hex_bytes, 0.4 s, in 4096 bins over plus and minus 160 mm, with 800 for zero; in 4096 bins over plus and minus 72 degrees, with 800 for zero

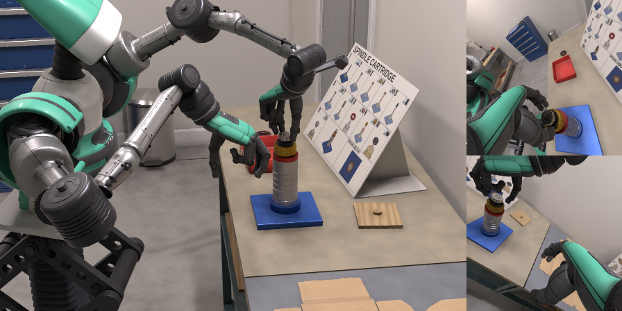R -8 656 1391, 0 100 0, 100 0 8, 67, tips 15 6 125, 24 87 126, 6 87 126, -10 40 66, -21 39 60. L 102 667 1614, 1 100 -1, 49 -1 -87, 42, tips 15 -18 124, 23 -75 126, 6 -75 126, -10 -40 66, -21 -39 59. Camera 875, -1 41 91, 100 2 0

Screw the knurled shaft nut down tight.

8028028008008008004D88008008008008008008008008008008008008008008008027FF800800800800D0480275F8028008B38008008B2801800800800800800800
